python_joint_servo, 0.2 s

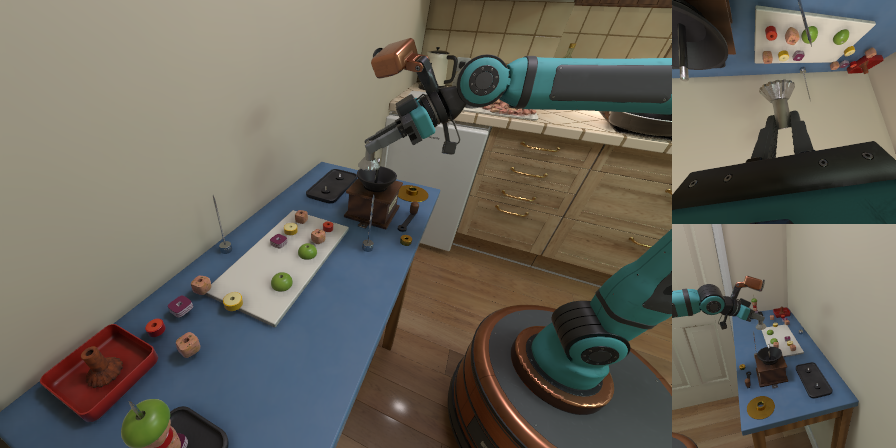R joints -7 -13 106 16 33 -19, 699 108 239, 79 24 -56, -29 96 1, 19. Camera 572 711 475, 25 -77 -59, -94 -33 3
arm.servo_j([-0.115, -0.223, 1.846, 0.285, 0.569, -0.336])
arm.gripper.move(0.019)

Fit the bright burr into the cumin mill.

arm.servo_j([0.026, -0.234, 1.847, 0.381, 0.603, -0.466])
arm.gripper.move(0.000)
